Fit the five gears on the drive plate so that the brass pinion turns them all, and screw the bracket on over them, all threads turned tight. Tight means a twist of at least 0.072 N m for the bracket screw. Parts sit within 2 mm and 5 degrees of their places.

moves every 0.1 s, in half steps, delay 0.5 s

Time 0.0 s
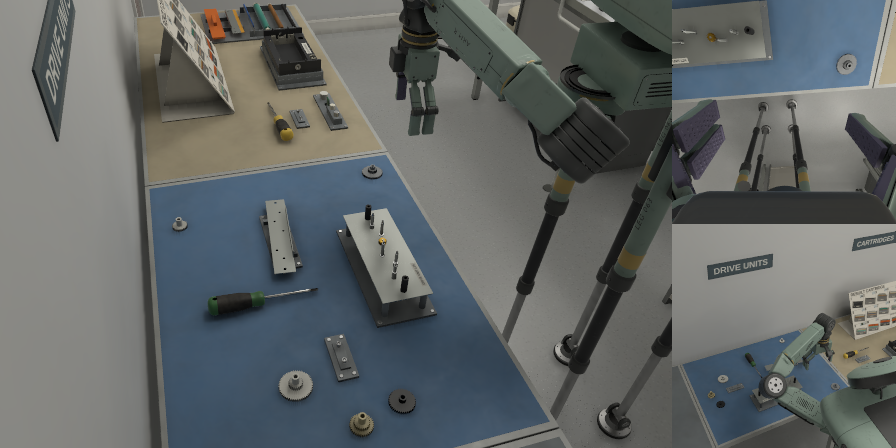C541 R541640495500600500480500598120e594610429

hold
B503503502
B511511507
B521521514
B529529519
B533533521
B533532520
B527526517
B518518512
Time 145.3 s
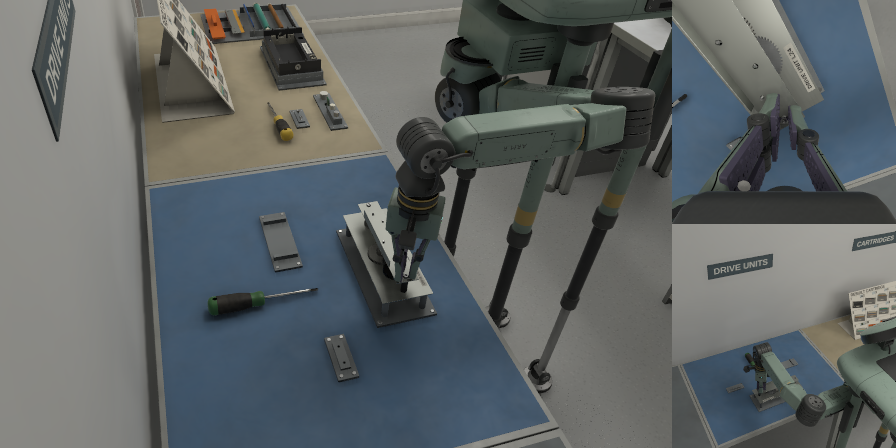C541 R538676428500600500596500473008e622618461

R504502494500620500500
R502502494500622500500
R502502492500624500500
R500502492500622500500
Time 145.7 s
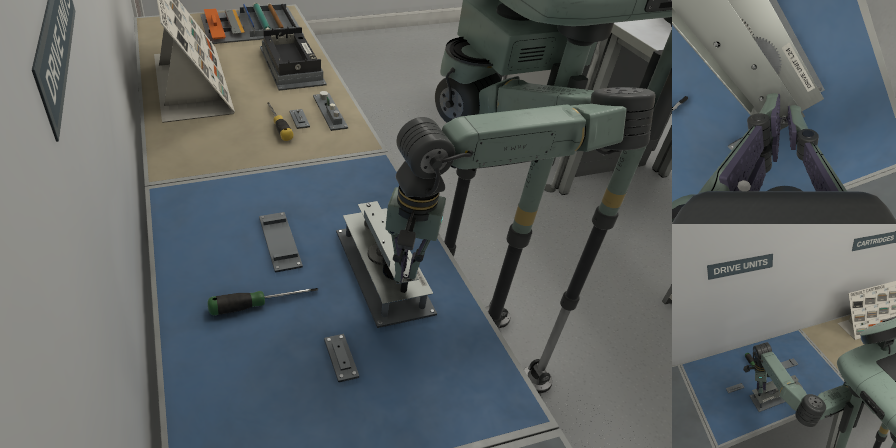C541 R538676428500600500594500466008e622619461

R498502492500622500500e496508496
R496502494500620500500e498502498
R494502494500620500500
R494502496500622500500e496498498
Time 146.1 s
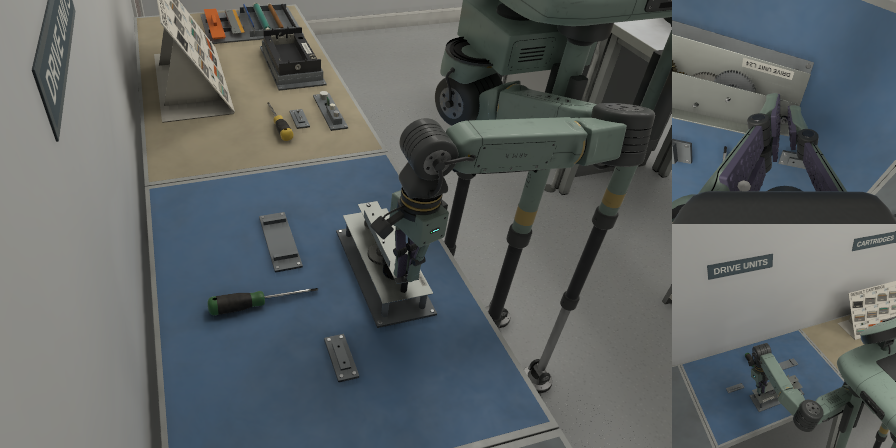C541 R539676427500600500543500410008e623626458

R492502496500620500500
R492502498500620500500e496508496
R492502500500620500500e498496500
R492502502500620500500e496492500
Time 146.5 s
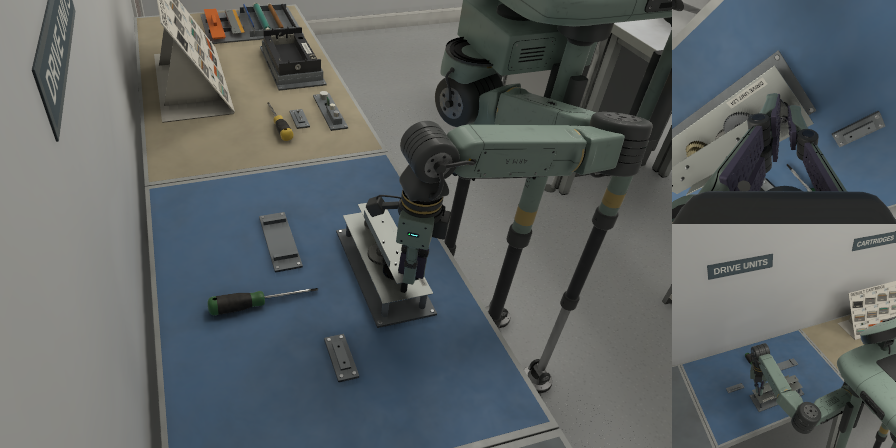C541 R539676426500600500460500408008e622629457

R492502502500620500500
R494502504500618500500
R494502506500618500500
R496502506500594500500
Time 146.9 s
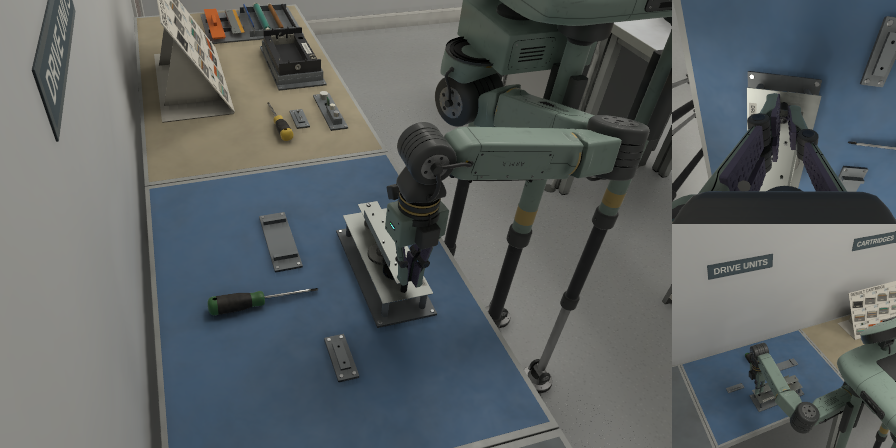C541 R538676425500600500404500471008e621630456

R498502504502550500500
hold
hold
hold
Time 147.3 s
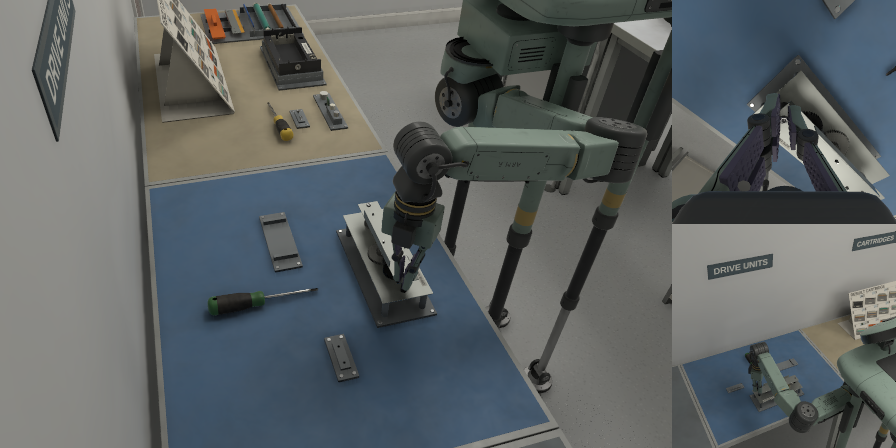C541 R536676425500600500416500554008e620631455

R500502500500498500510
R500502500500498500505
hold
hold
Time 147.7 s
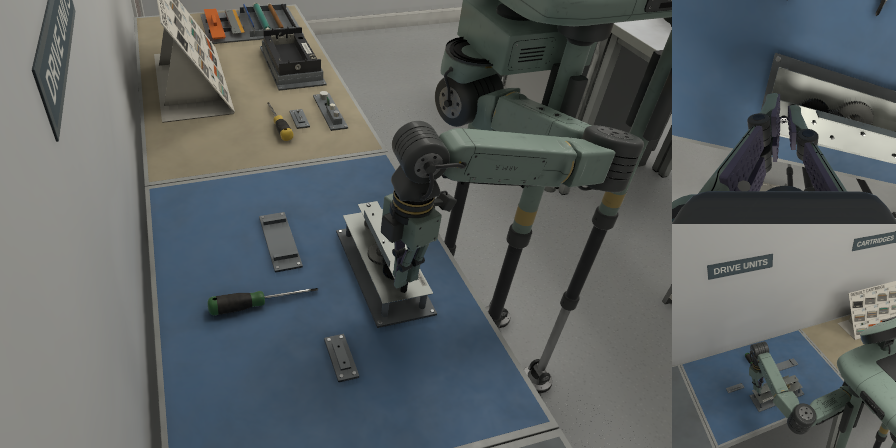C541 R536676426500600500446500584008e619634454

R502502500500474500500
R506502500500428500500
R508502500500394500500
R508502502500378500500
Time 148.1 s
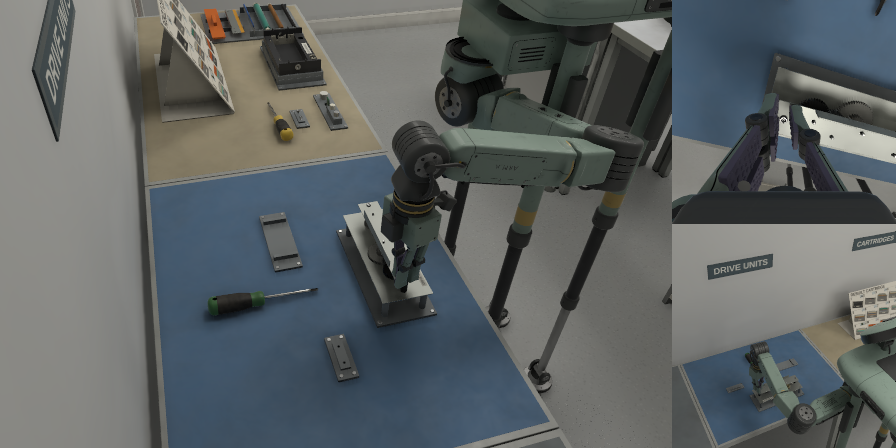C541 R536676426500600500446500584012e619634454

R506502504500380500500
R502502506500380500500e505466512
R500502506500378500500
R498502504500380500500
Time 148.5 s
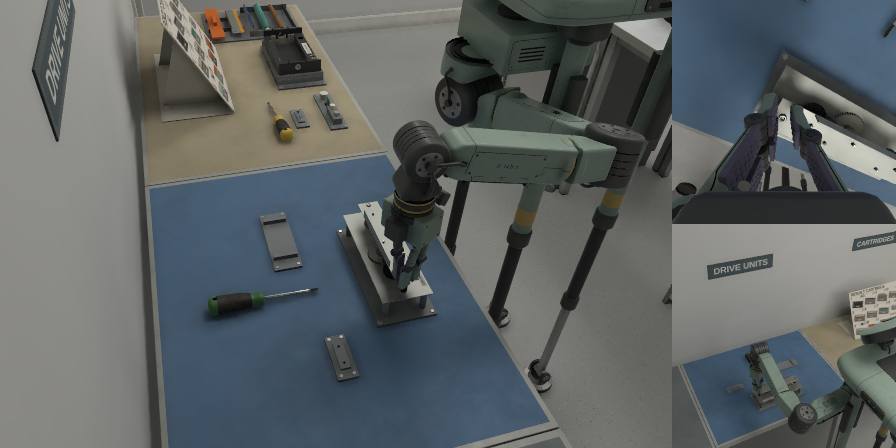C541 R536675426500600500422500563013e619633455

R498502502500380500500
R498502498500380500500
R498502498500380500500
R500502496500380500500e500490504
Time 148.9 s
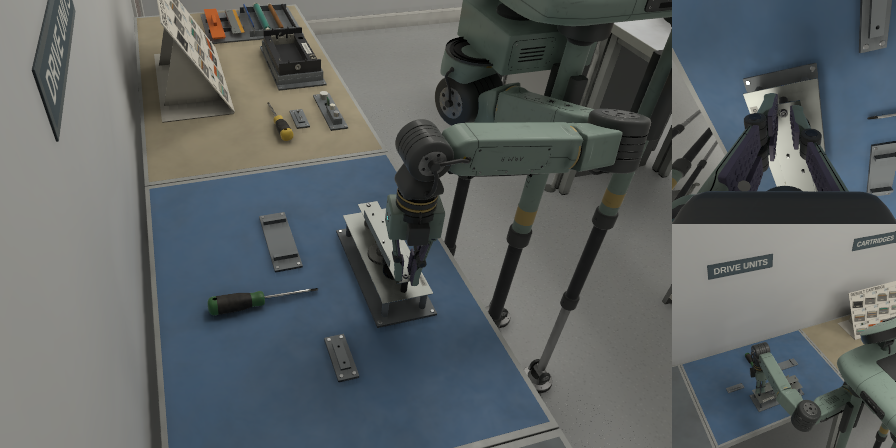C541 R537675427500600500402500483013e621627457

R498502496500380500500
R500502496500380500500e500508496
R502502496500378500500e502502500
R500502496500378500500e504510498
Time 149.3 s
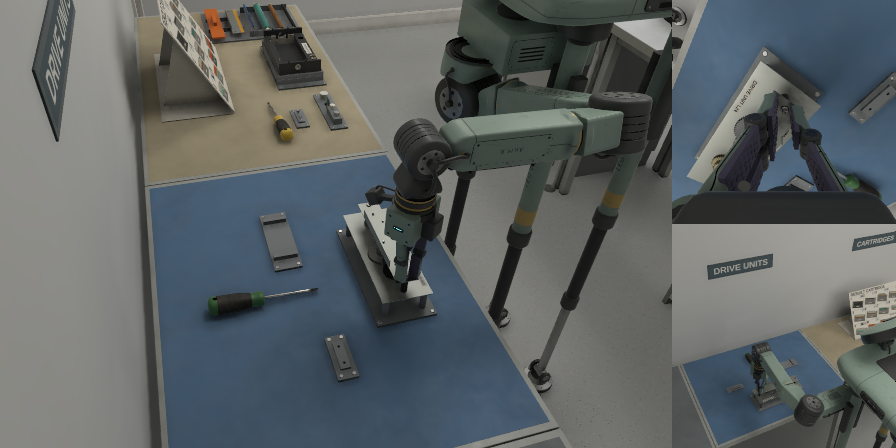C541 R536675427500600500448500414013e621620459

R500502496498382500500e500502500
R500502498500380500500e502502500
R504502500500380500500e502504500
R502502500500380500500
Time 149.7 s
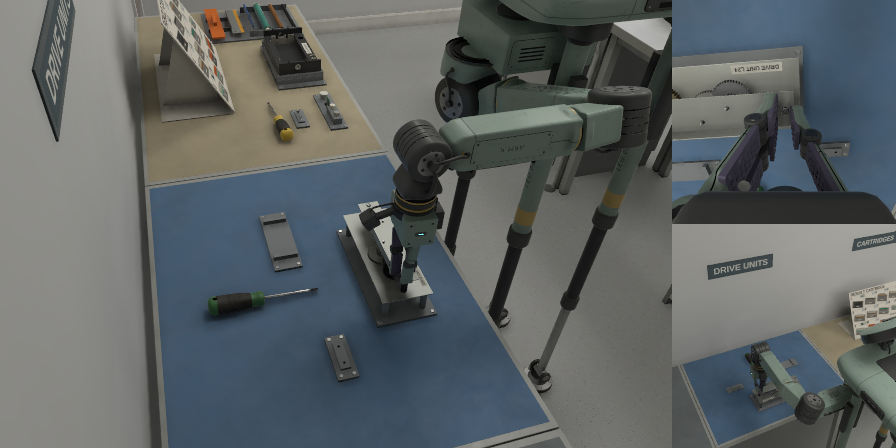C541 R537675427500600500532500405013e620618460

R502502502500380500500e500500500
R502502502500378500500e502500500
R502502500500380500500e504504500
R502502502500380500500e504500502
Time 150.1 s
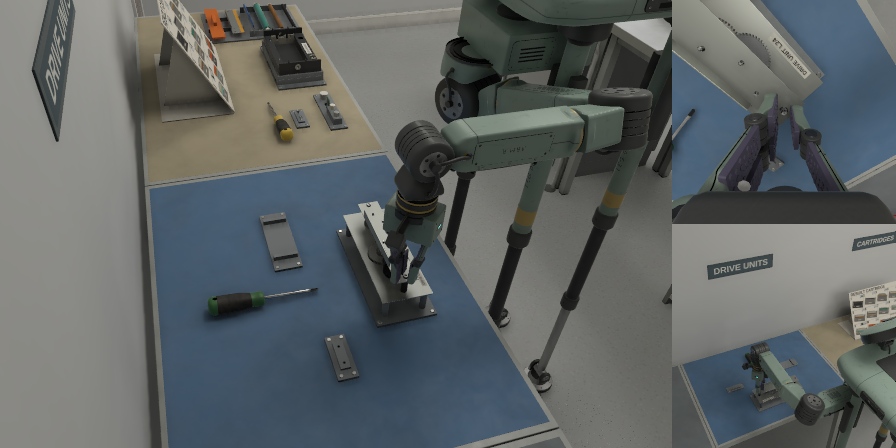C541 R537675426500600500592500461013e621618460

R502502502500380500500
R500502502500380500500e500500500
R500502502500408500500e502512496
R500502500500452500500
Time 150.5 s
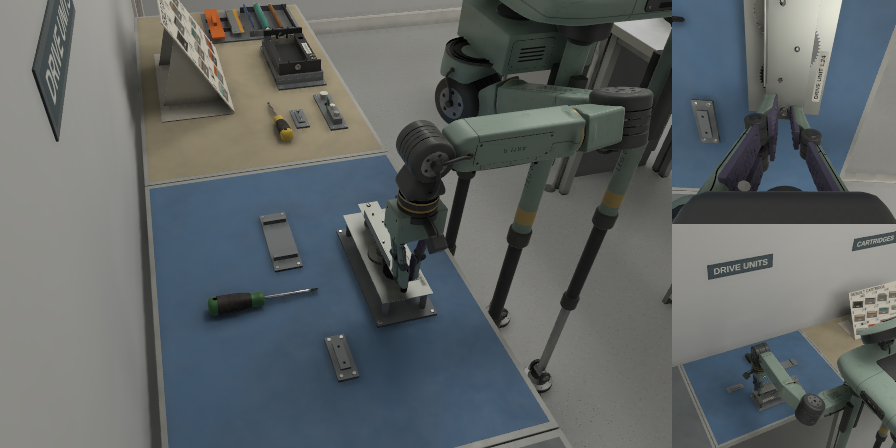C541 R537675426500600500590500544013e621618460

R500502500
hold
hold
R500502500500502500494
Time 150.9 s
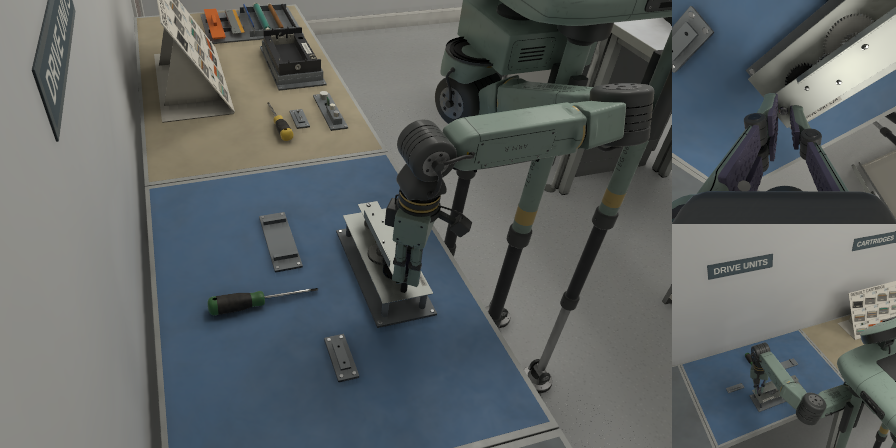C541 R538675427500600500527500596013e621617461

R500502500500502500494
R500502500500502500494
R498502500500500500491
hold
hold
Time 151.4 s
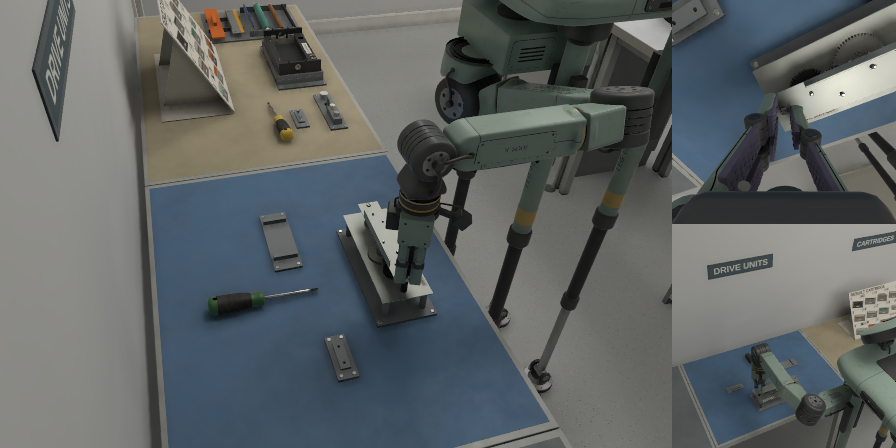C541 R538676427500600500514500599013e621618461

R498502500500528500500
R498504498500574500500
R498504498500608500500
R498506498500618500500
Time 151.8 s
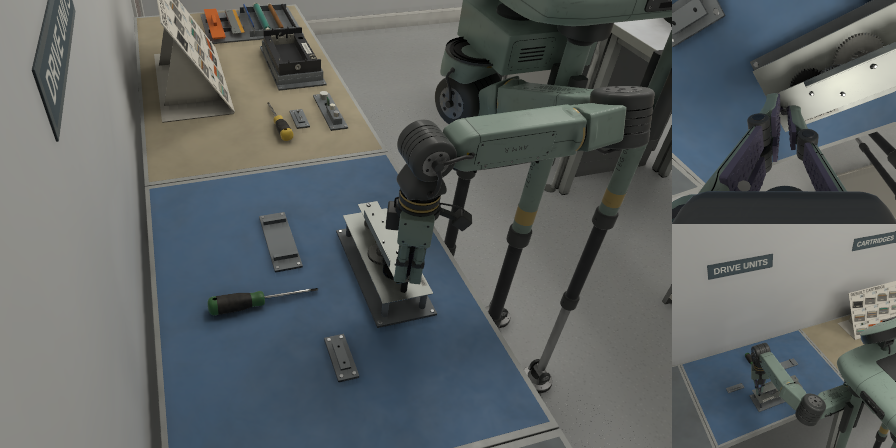C541 R538676427500600500514500599008e622618461

R496506500500620500500
R496506500500626500500
R496506500500622500500e495540486
R496506502500624500500
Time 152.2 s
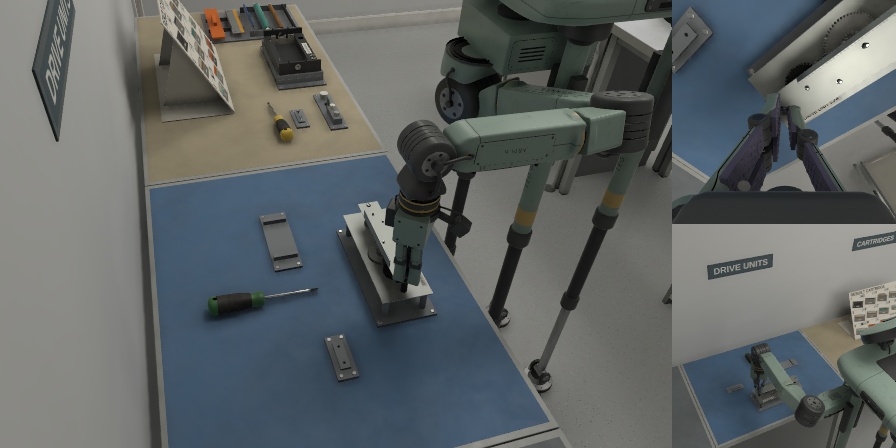C541 R538676426500600500545500589007e622620460

R496506502502624500500e498504498
R496506502500624500500
R498506504500622500500
R498506504500624500500e500500500
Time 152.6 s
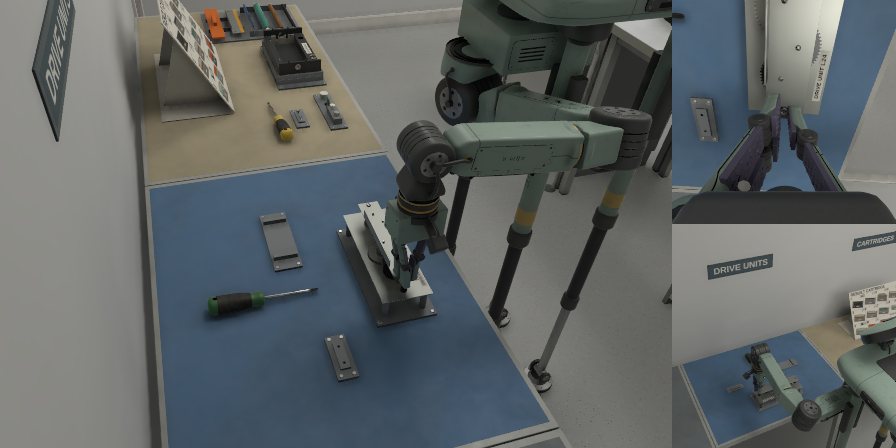C541 R537676426500600500597500525007e621626458

R498506502500600500500
R498506500500554500500
hold
hold
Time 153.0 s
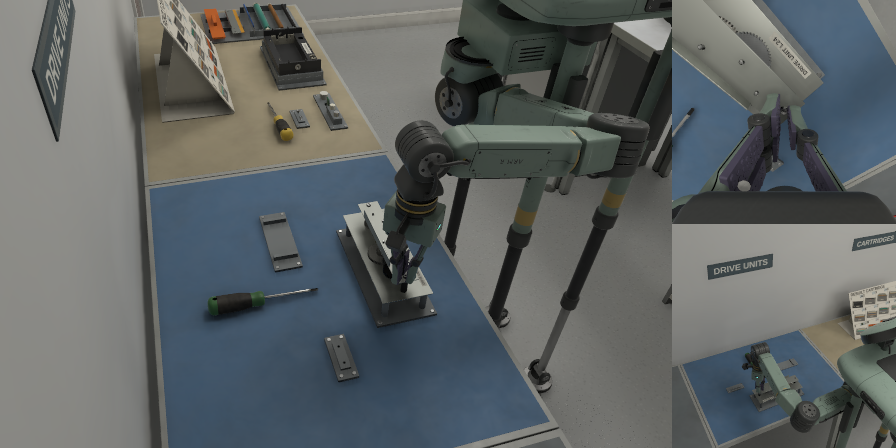C541 R537676426500600500583500444008e621629456

hold
R496506506500514502500
R498506510500530502500
R500506510502554500500
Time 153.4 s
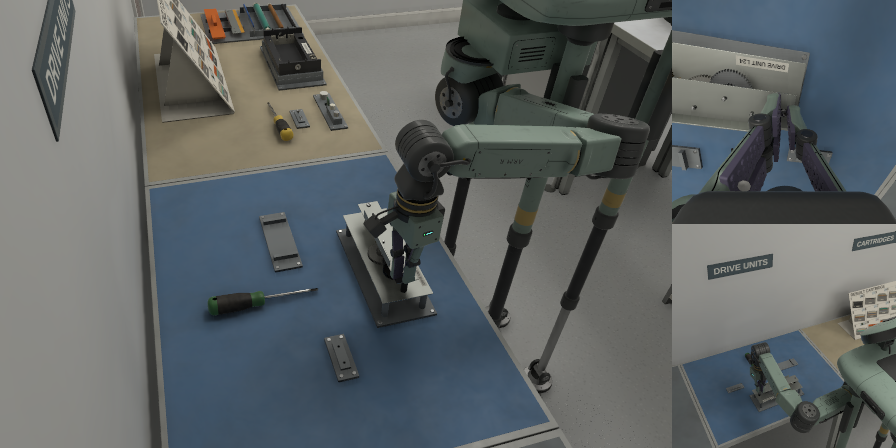C541 R537676426500600500541500409005e621629456

R500506510502576500500e504508500
R502506510502590500500e504486506
R502506510502586498500e504490504
R502506510504556498500e500502500
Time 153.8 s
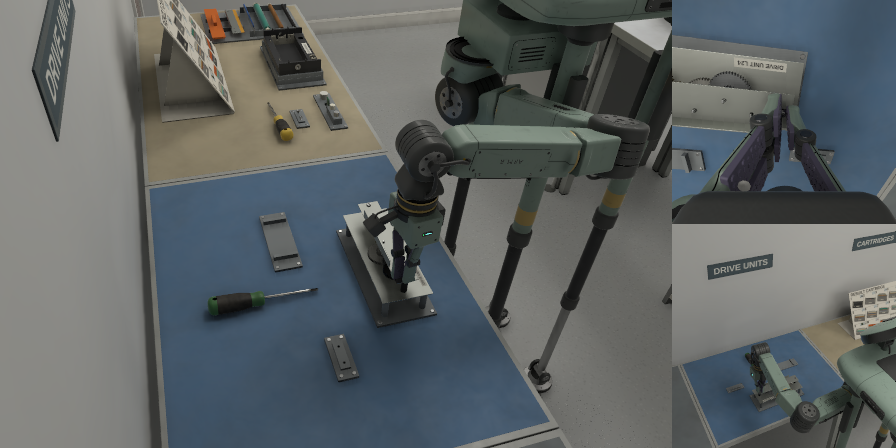C541 R537676426500600499536499407005e621630456

hold
R504506510504508498500
hold
R503506512504502498500
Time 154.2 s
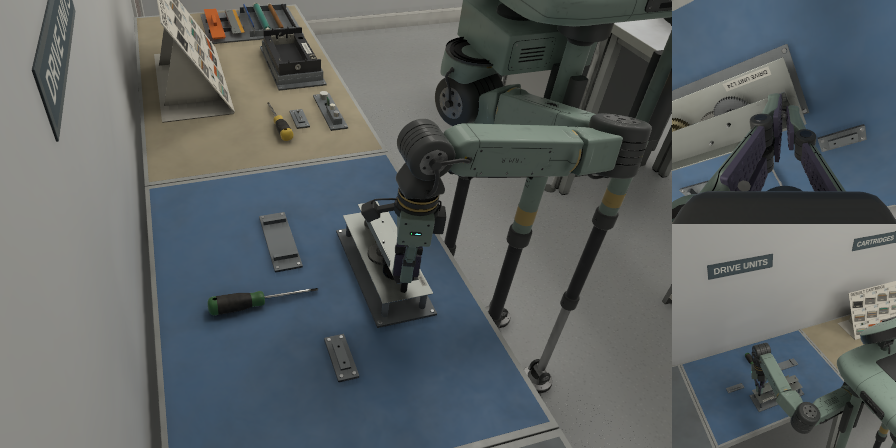C541 R537676426499600498486498401004e622629457

R503506512504504498511
R504502510504524498500
R504500508504548498500
R502496504502562498500e498496500
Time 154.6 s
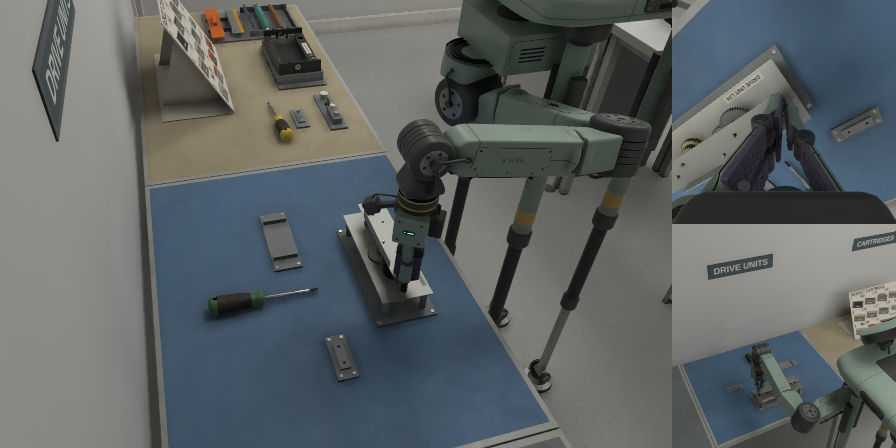C541 R537676426499600498469498405003e622629457

R502492506502566498500e498480504
R502486504502554498500e500482504
R502482500502540500500
R500490498502520500500
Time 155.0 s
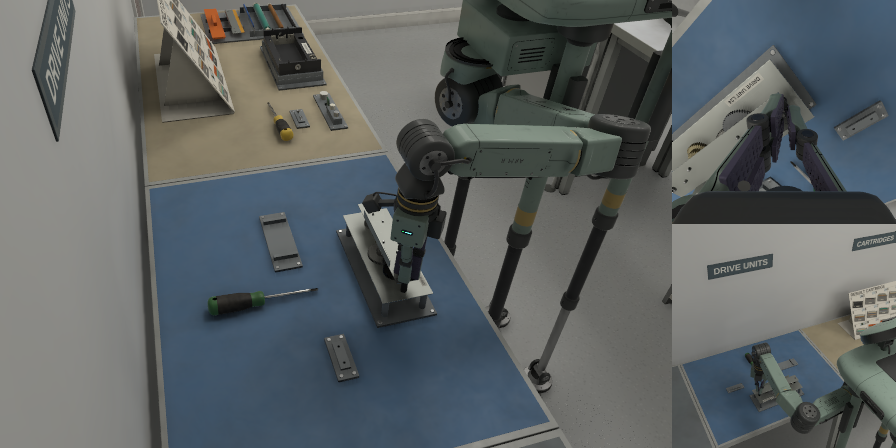C541 R537676426499600499460498408009e622630457

hold
hold
hold
R497488512500496500500
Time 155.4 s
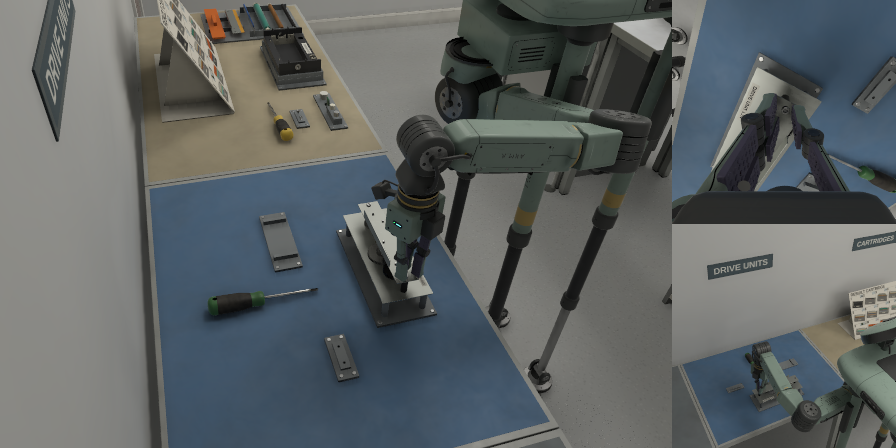C541 R537674427500600499427499432016e621628457

R493476524500488500500
R488480543500478500500
R483492557500468500500
R481500567500464500500
R481500567500464500500
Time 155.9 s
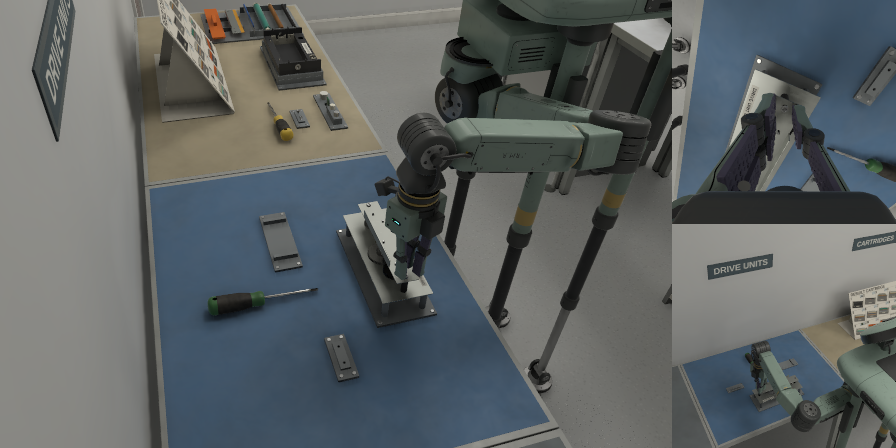C541 R537673427500600500423500436017e621628457

R481500567502464500500
R479500567502464500500
R479500567502464500500
R479500567500464500500
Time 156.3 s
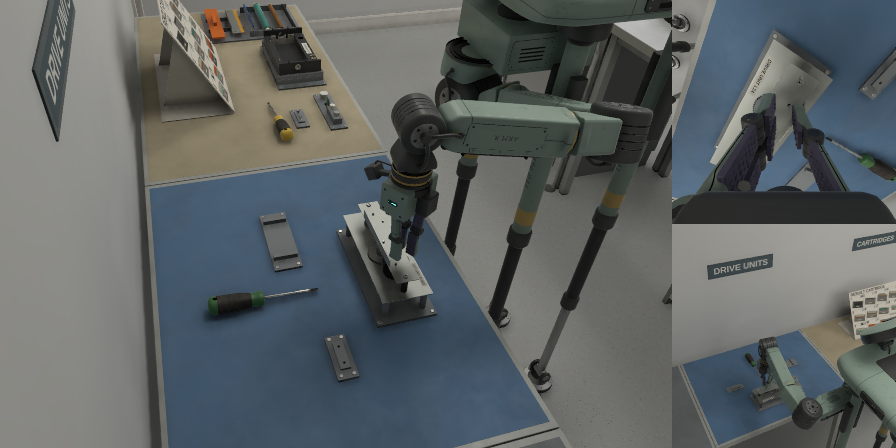C541 R534670437500600500436500423017e621624458

R481500567500462500500e484490495
R481500567502464500500e481500489
R479500567502464502500e477500489
R479502563500464500500e473506483
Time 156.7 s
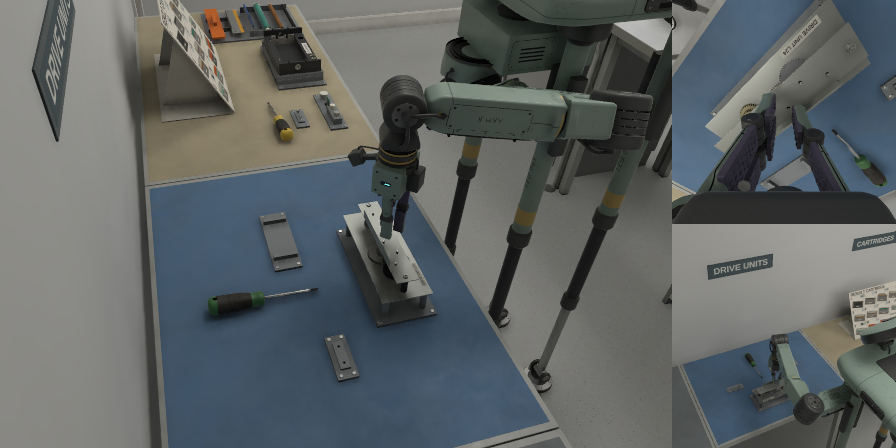C541 R530670451500600500458500409017e620619459

R483510555500470500500e475506485
R488520541502478500500e482500491
R495528522502488500500e492502496
R498530508
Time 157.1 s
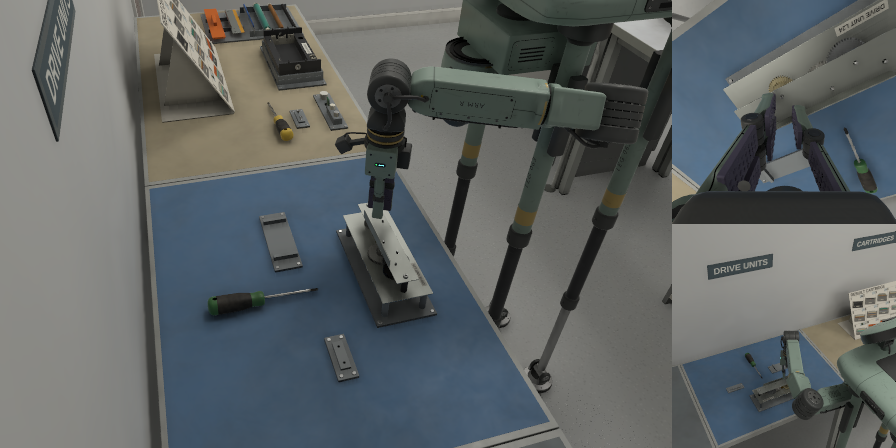C541 R526670465500600500483500402017e616616459

R500520500
hold
R500502500500500500497
hold
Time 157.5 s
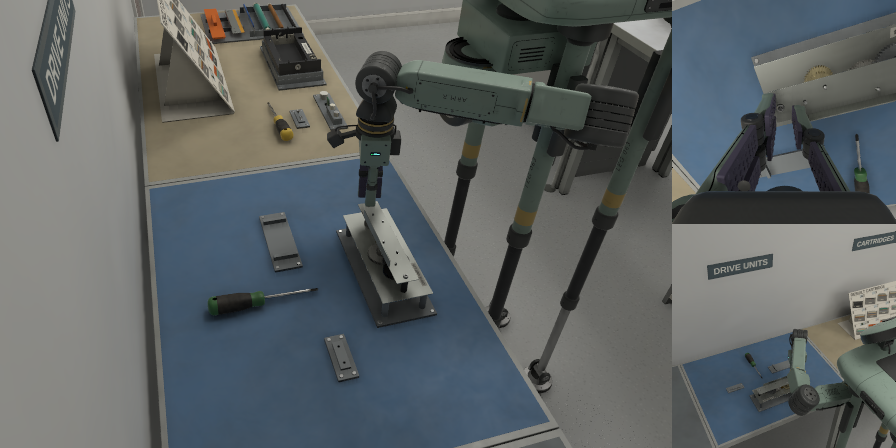C541 R523672475500600500502500400017e611615457

hold
hold
R500504500500500500493
R500506502500502500493
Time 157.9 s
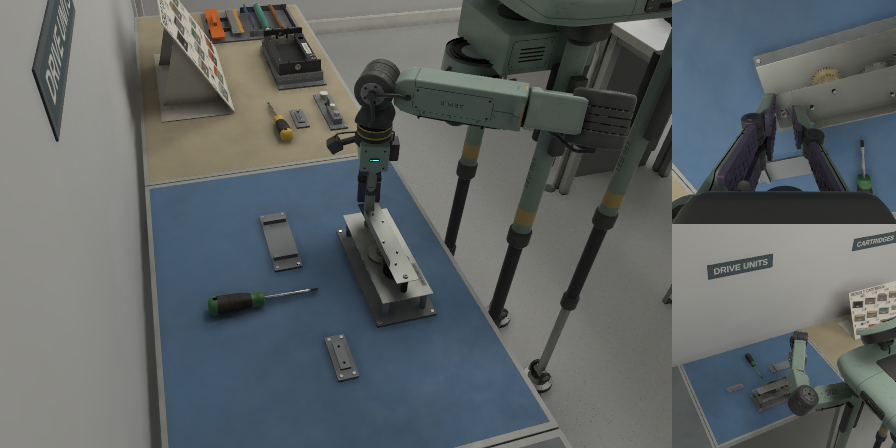C541 R523675475500600500503500400016e611616456

R500506504500518500494
R500506506502536500491
R502506510502552500500
R504504510502560500500
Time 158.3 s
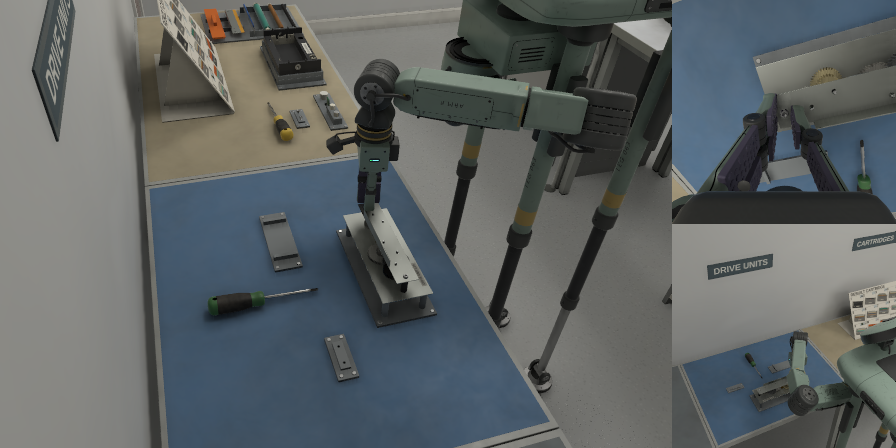C541 R523675475500600500503500400014e611616456

R505504512502564500500
R507504512502566500500
R507506512504560498500
R509506512504552496500
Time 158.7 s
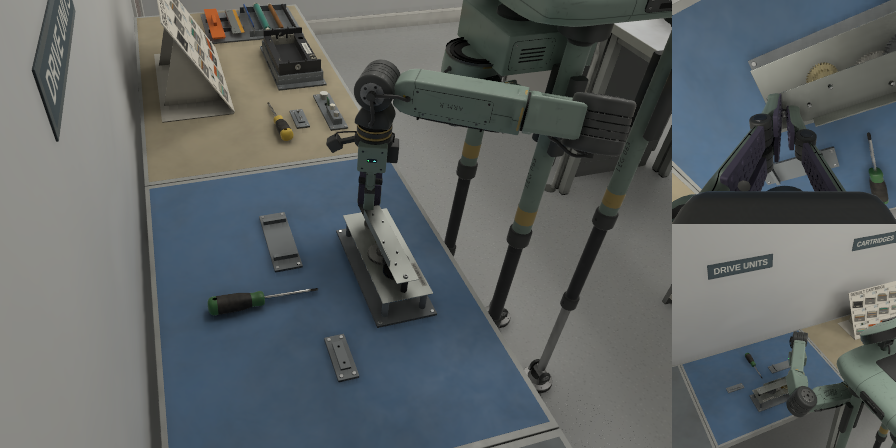C541 R523676475500600499487500401005e611618455

R509506512504532496500
R509504512504514496500
hold
hold
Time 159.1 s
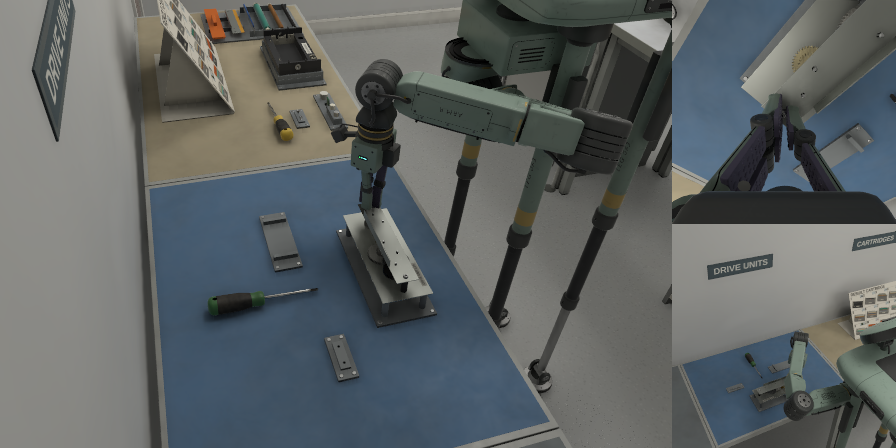C541 R523676475498600498446497416004e610624453

R508502510502524496511
R508500508502548494500e492510494
R506496506502564494500e498490500
R504492502502564496500
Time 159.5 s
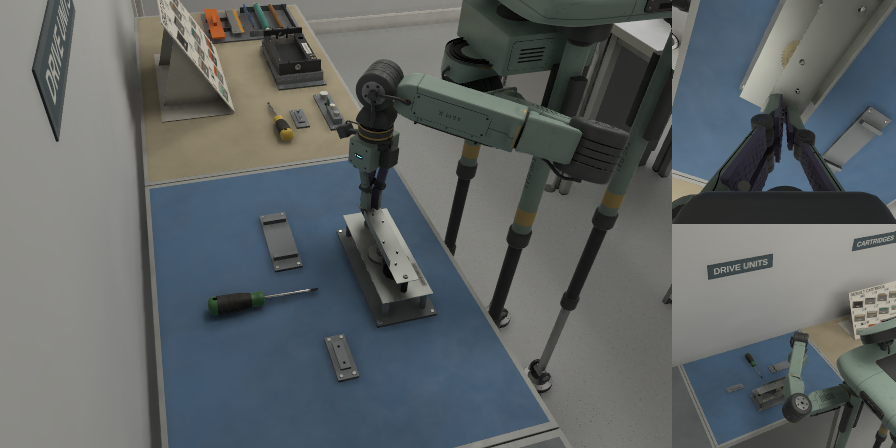C541 R523676475498600498432498427003e610628451

R504486502502554498500e496498500
R500482500502538498500e494504496
R498490500500520498500e492498498
hold
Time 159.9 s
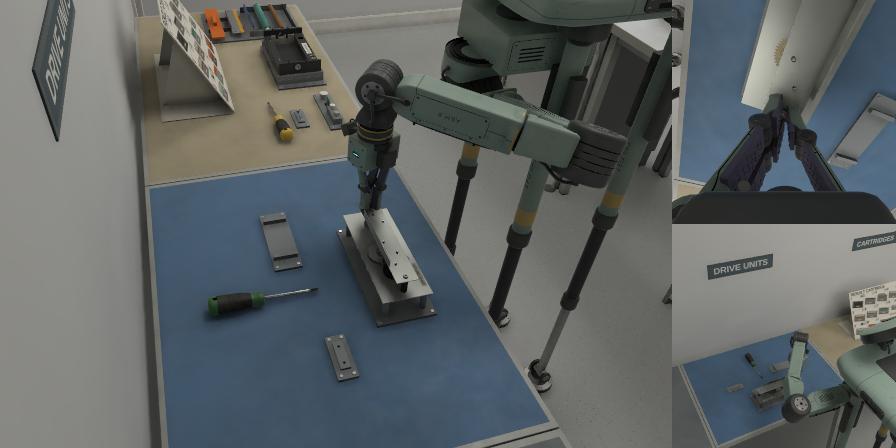C541 R523676475499600499418498443008e609630451

hold
hold
R502478500500500500523e510474508
R502456500e511444521
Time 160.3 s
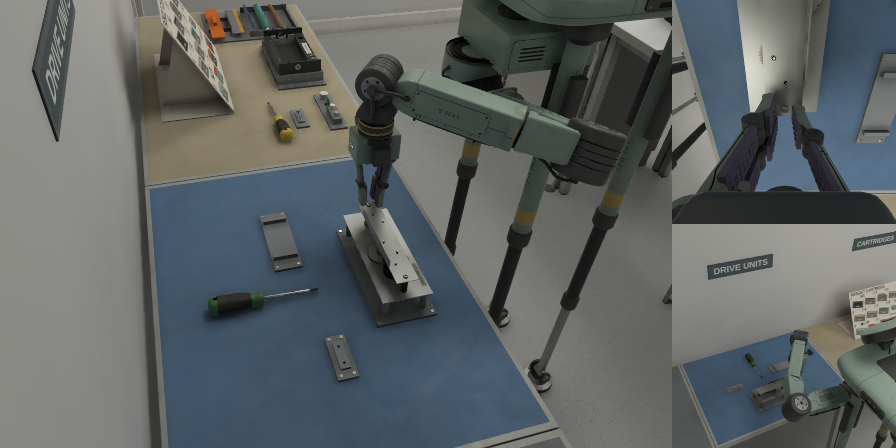C541 R523673476500600500404500474017e609629451

R502438500500496500500e509440522
R504432500500490500500
R510436502500480500500
R516446505500472500500
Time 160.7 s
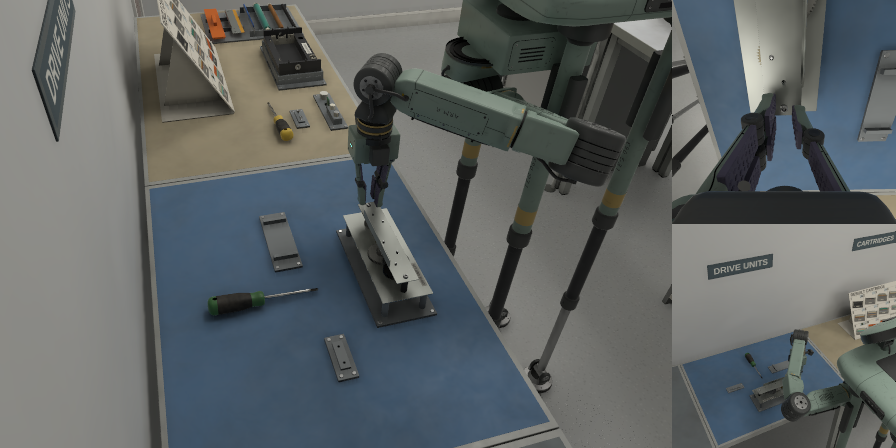C541 R523673476500600500403500475017e608629451

R518454507502468500500
R520458505502468500500e515484515
R518460505500468500500e508498504
R518462505500470500500e506496504
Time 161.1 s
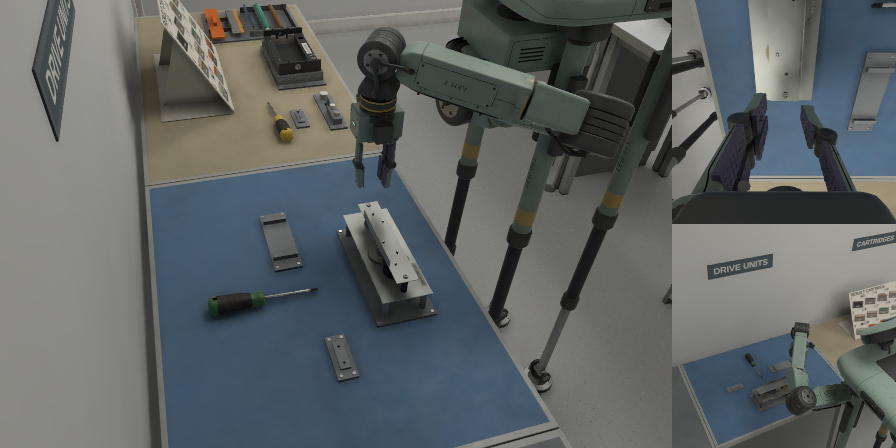C541 R524660476500600499405500470039e609618454

R514470503500476500500e504494506
R510480502500484498500e502496502
R504490502500492498500e498502498
hold
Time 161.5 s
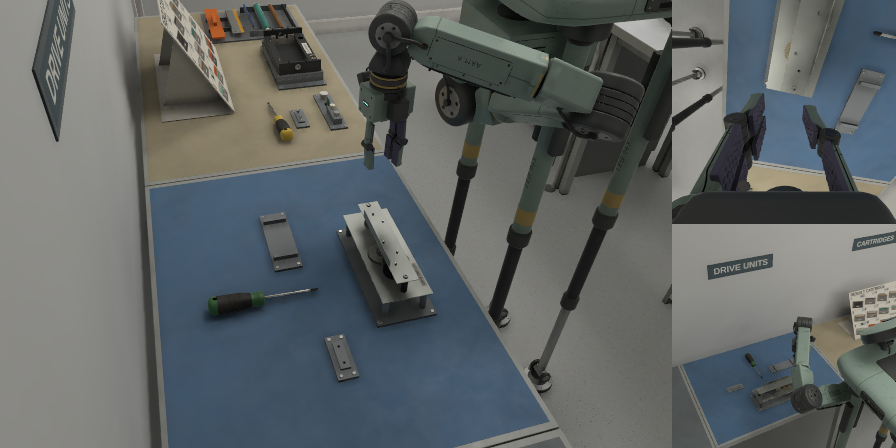C541 R528650477500600500414500450040e613612459

R500500500
R500500500500500500500
hold
hold
